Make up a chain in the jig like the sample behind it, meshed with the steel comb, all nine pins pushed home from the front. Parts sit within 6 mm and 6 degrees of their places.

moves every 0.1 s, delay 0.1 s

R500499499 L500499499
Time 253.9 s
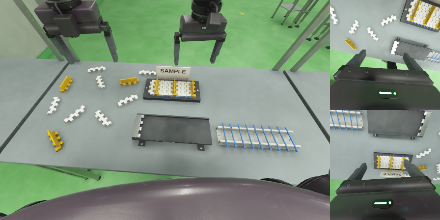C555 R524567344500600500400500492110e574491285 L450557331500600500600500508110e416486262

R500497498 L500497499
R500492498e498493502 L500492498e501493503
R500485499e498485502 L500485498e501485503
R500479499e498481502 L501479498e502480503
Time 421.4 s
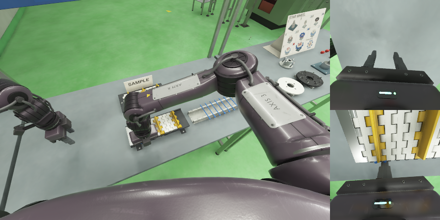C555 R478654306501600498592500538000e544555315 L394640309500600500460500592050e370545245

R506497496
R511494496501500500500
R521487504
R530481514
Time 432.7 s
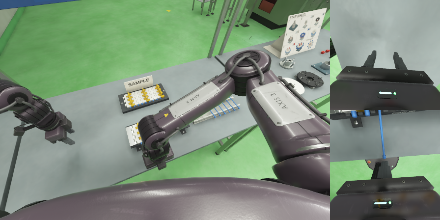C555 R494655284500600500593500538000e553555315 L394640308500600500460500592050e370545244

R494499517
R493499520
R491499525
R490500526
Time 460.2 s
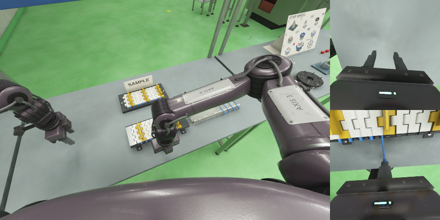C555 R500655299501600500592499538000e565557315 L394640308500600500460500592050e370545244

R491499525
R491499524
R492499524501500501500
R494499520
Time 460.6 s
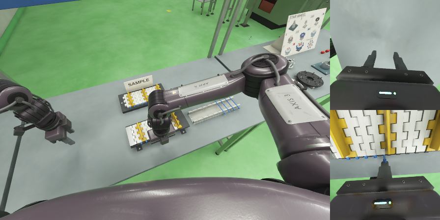C555 R496655309501600500592499538000e563556315 L394640308500600500460500592050e370545244

R496499514
R497499509
hold
hold
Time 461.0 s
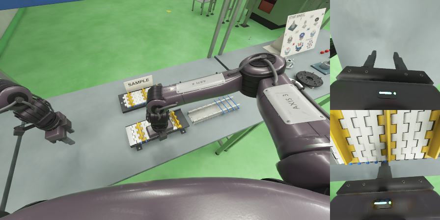C555 R495655313501600498592500539000e561556316 L394640308500600500460500592050e370545245

R500499503
R503498497503501501519
R507494496
R513488498
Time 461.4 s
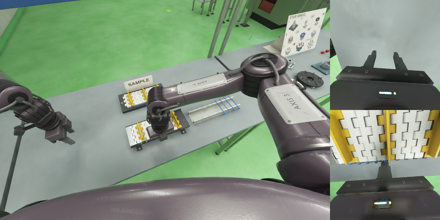C555 R496654311500600500593500538000e563556314 L394641308500600500460500592050e370545244

R524477506e522482498
R535469516
R544472524
R549481528
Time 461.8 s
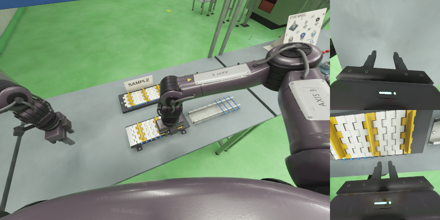C555 R507644316500600501593500538019e574549313 L395640308500600500460500592050e370545243

R551491530
R552498530
R551501529
R551504528e523497485
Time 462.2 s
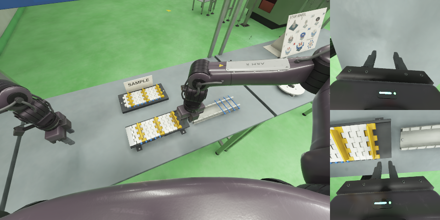C555 R530640330500600501593500538019e592545306 L394640308500600500460500592050e370545243

R551508529500501500500e519497487
R551510529e515502489
R551512529
R552512529
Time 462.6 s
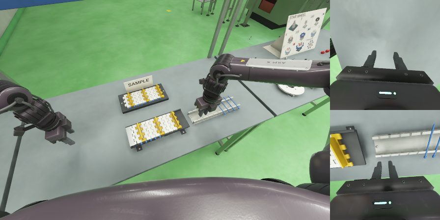C555 R552645343500600500593500537019e602544299 L394641308500600500460500592050e370545243

R551511529
R550512528
R545511526
R538509522
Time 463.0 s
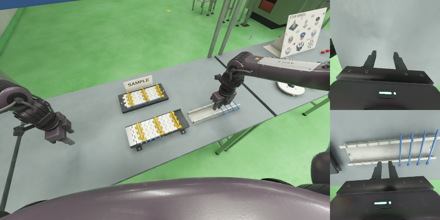C555 R574650356500600500593500537019e605547297 L394640308500600500460500592050e369545243

R524507514
R511504505
R504500501
hold
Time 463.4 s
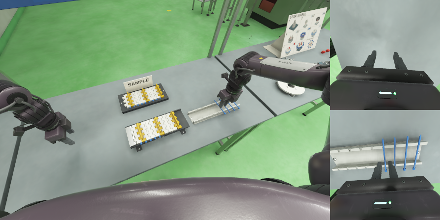C555 R584653362500600500593500537019e603549298 L394640307500600500460500592050e369545243

hold
hold
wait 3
R499499499
hold
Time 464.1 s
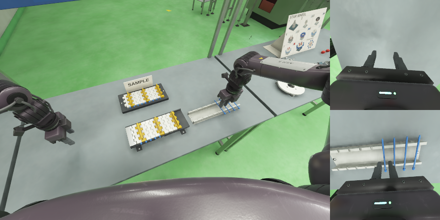C555 R584653362500600501593500537019e603549298 L394640307500600500460500592050e370545243

hold
hold
R500502498
R499506497499500500500
R499512498
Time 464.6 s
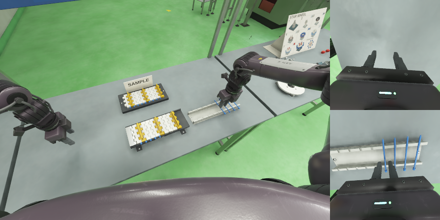C555 R583653362500600500593500537019e603549298 L394640307500600500460500592050e369545243

R500517499
R500514499
R500508498
R501503499
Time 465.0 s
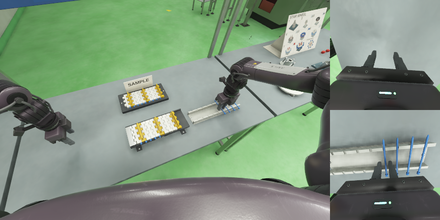C555 R583660362500600499593500537019e601552299 L394640307500600500460500592050e370545243

hold
hold
R500499499500500500481
hold
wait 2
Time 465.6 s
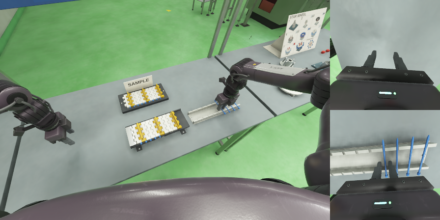C555 R583660362500600500593500537019e601553300 L394640307500600500460500592050e370545243

hold
hold
hold
hold
R501494498
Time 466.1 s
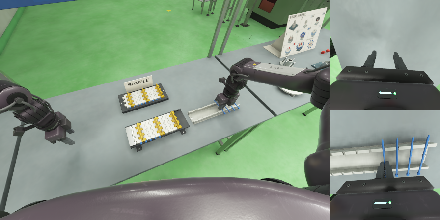C555 R583660362500600500593500537003e601553300 L394640307500600500460500592050e370545243

R501489495
R501486485e511490493
R500486472e519489484
R493491459e523492479
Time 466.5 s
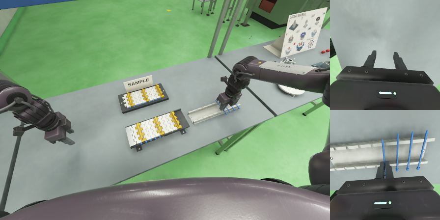C555 R583655357500600500593500537003e604550297 L394640307500600500460500592050e370545242

R482496450
R472499445
R466500444
R462500447
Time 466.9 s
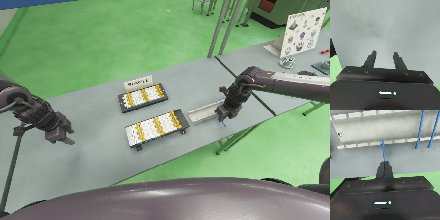C555 R574654336500600500593500537003e614548287 L394640308500600500460500592050e369545243

R459500453
R456500464e488502516
R452500473e478500527
R450499478
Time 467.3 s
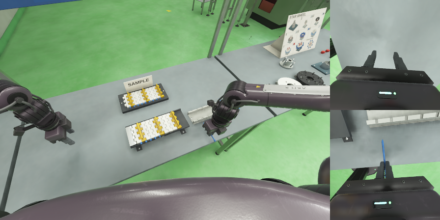C555 R555654317500600500593500537003e614549288 L394640308500600500460500592050e369545244

R450499479
R450500479
R450500478
R450500479
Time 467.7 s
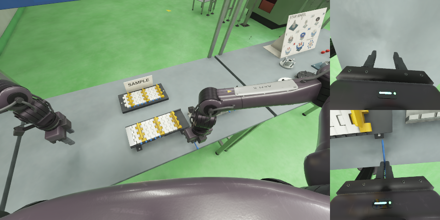C555 R532654308500600499593500537003e600552301 L394640308500600500460500592050e370545243

R451499481e450506524
R455499485e454505519
R463499488
R477500492
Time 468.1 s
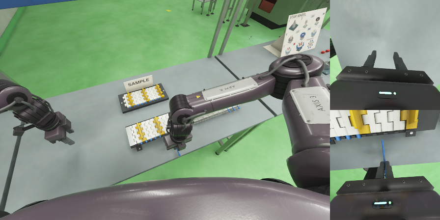C555 R511654300500600499593500537003e580555311 L394640308500600500460500592050e370545243

R489500496
hold
R501499499
hold
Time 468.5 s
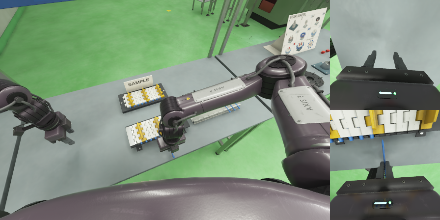C555 R506654299500600499593500537003e572556313 L394640308500600500460500592050e370545243

hold
hold
hold
hold
R502500500
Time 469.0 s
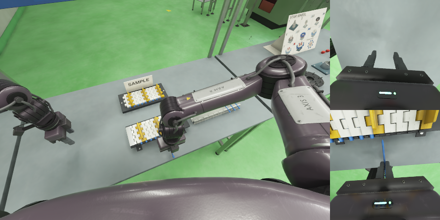C555 R506654299500600499593500537003e573556313 L394640308500600500460500592050e370545243

hold
hold
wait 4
R501499501
R500499502
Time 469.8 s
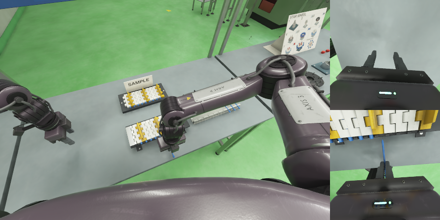C555 R506654299500600499593500537003e573556313 L394640308500600500460500592050e370545243

R499499504500499500500
R498500505
R499500505
R499499504
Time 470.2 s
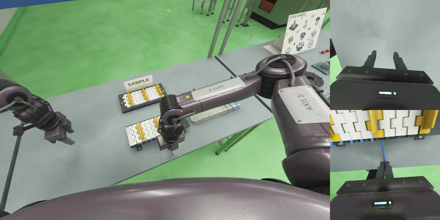C555 R506654301500600499593500538003e572556313 L394640308500600500460500592050e370545243

R499499503
R499499503
hold
hold
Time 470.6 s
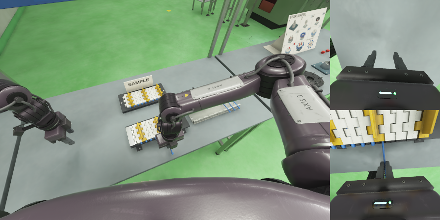C555 R505654303500600499593500538003e572556313 L394640308500600500460500592050e370545243

hold
R500500503
R499500506
R498499507
R497499507501500500511
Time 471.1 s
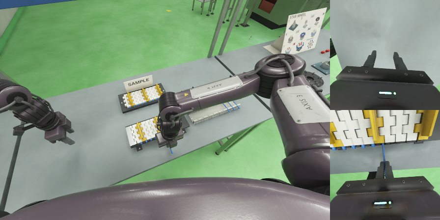C555 R505654304500600499592500538003e571556314 L394640308500600500460500592050e370545244

R498499506
hold
hold
hold
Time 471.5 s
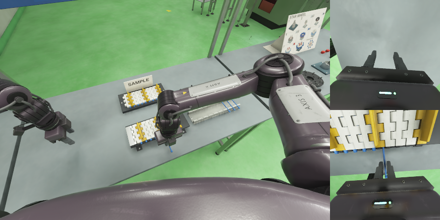C555 R504654306501600499593500538015e570555314 L394640308500600500460500592050e370545244

R503500495
R505500490
R508500481
R511500474
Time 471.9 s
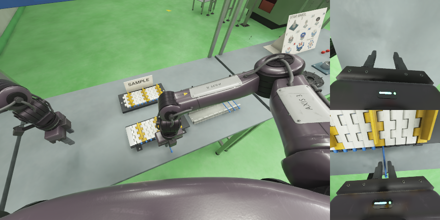C555 R505654304501600500592500538014e571556313 L394640308500600500460500592050e370545243

R513500471
R513500471
R509500479
R505500488
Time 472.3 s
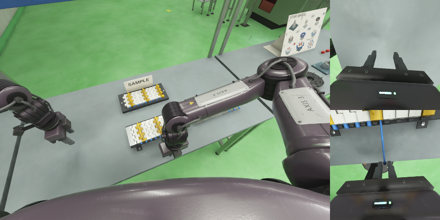C555 R509654292500600500593500538014e574557313 L394640308500600500460500592050e370545243

R502500495
hold
hold
R501499499500500500486
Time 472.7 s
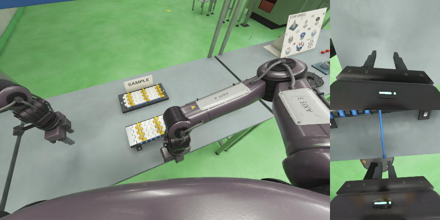C555 R510654289501600500593500538014e574558312 L394640308500600500460500592050e370545243

hold
hold
hold
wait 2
R501500501
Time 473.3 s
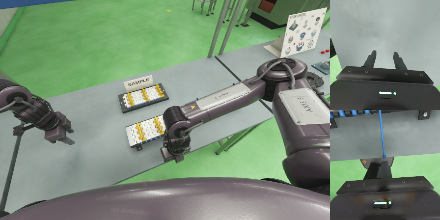C555 R510654289501600500593499538000e574558313 L394640308500600500460500592050e370545243

R500500503
R497500508
R494499514
R493499519
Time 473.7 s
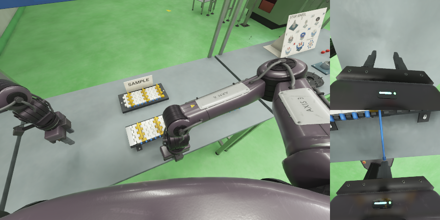C555 R510654292501600500592500538000e574558313 L394640308500600500460500592050e370545243

R491499523e495494502
R490500525e493495502
R491500526e494495502
R491499527501501501500
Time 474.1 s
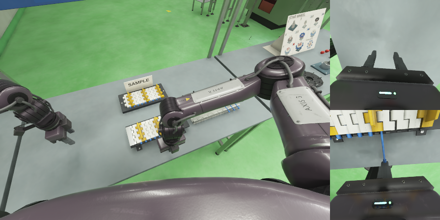C555 R506655300501600499592500538000e571557314 L394640308500600500460500592050e370545244

R490499527
R490499526
R491499525
R492499521
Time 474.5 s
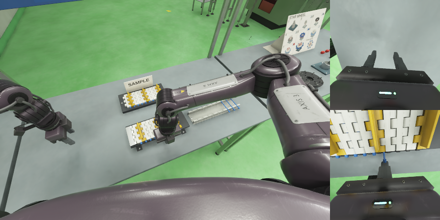C555 R502655310501600498593500538000e569556314 L394641308500600500460500592050e370545244

R495499515
R498499509
hold
R498499509
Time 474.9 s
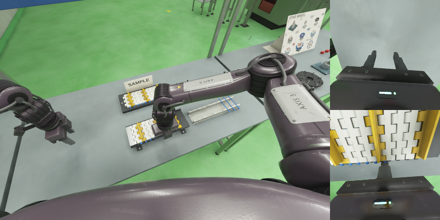C555 R500655314501600497592500538000e567556315 L394640308500600500460500592050e370545244

hold
hold
R500499503
R503498498503501501519
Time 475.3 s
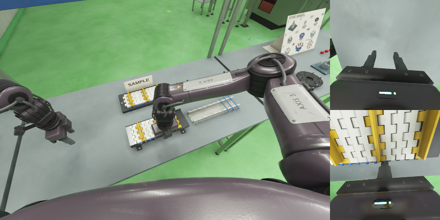C555 R500655315501600497592500538000e566556315 L394640309500600500460500592050e370545245

R506495496
R510491496
R519487502
R529485512
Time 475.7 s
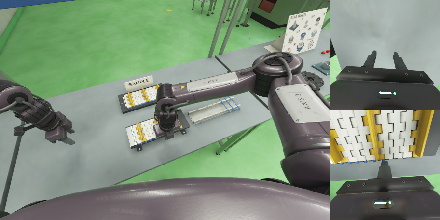C555 R503653313500600499593500537000e570554313 L394641307500600500460500592050e370545243

R539490521
R545497525
R547500527
R548500527
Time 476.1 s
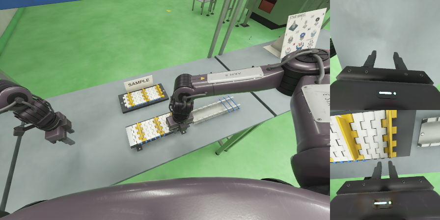C555 R518649322500600500593500537019e585550310 L394640308500600500460500592050e370545243

R548500527e526493485
R548501527e521492487
R547502527
R548502527
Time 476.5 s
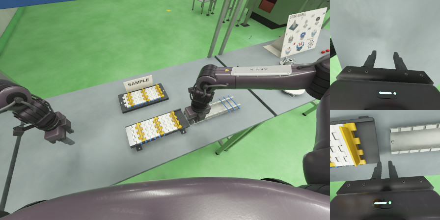C555 R539649334500600499593500537019e598547303 L394640307500600500460500592050e370545243

R548503527500501500500
R547503527
R547503526
R548502526
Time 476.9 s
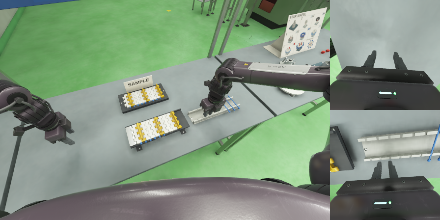C555 R560651347500600499593500537019e604547298 L394640308500600500460500592050e370545243

R547502527
R546502526
R540502523
R532501519
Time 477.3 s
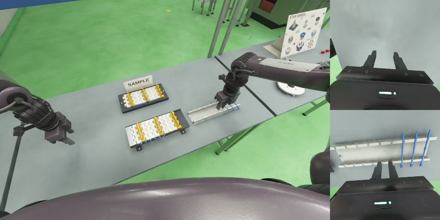C555 R581652359500600499593500537019e605548297 L394640308500600500460500592050e369545243

R520500511
R510500504
R504500501
hold
